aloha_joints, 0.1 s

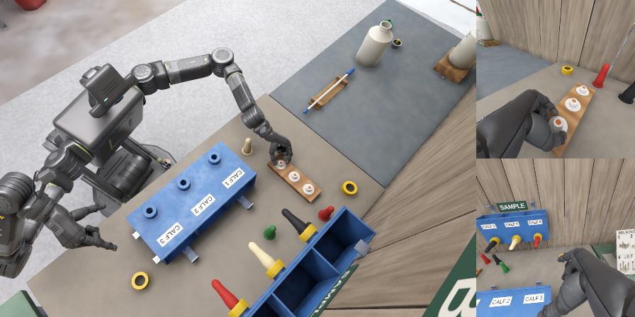R joints 132 68 -47 109 89 -108 89, 439 -322 354, 38 52 -77, 81 -59 0, 72, tips 15 -12 123, 15 106 124, 6 44 75, -10 40 67, -21 39 60. L joints 108 51 -90 91 -128 53 -74, 723 242 41, 40 -50 -77, -78 -63 0, 21, tips 15 -21 125, 16 -72 126, 6 -43 74, -10 -40 66, -22 -39 60. Torso joints 113. Base. Camera 798 -343 1150, -19 41 -89, 87 49 4
[1.879, 0.888, -1.567, 1.597, -2.227, 0.927, -1.291, 0.22, 0.015, -0.021, 0.125, 0.016, -0.072, 0.126, 0.006, -0.043, 0.074, -0.010, -0.040, 0.066, -0.022, -0.039, 0.060, 2.302, 1.195, -0.816, 1.903, 1.559, -1.886, 1.554, 0.75, 0.015, -0.012, 0.123, 0.015, 0.106, 0.124, 0.006, 0.044, 0.075, -0.010, 0.040, 0.067, -0.021, 0.039, 0.060, 0.113, 0.000, 0.000, 0.000]

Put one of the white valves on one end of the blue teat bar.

[1.878, 0.891, -1.567, 1.601, -2.229, 0.927, -1.289, 0.14, 0.015, -0.027, 0.125, 0.016, -0.067, 0.126, 0.006, -0.043, 0.074, -0.010, -0.040, 0.066, -0.021, -0.039, 0.060, 2.302, 1.195, -0.816, 1.903, 1.560, -1.886, 1.554, 0.75, 0.015, -0.012, 0.123, 0.015, 0.105, 0.124, 0.006, 0.043, 0.074, -0.010, 0.040, 0.066, -0.021, 0.039, 0.060, 0.113, 0.000, 0.000, 0.000]
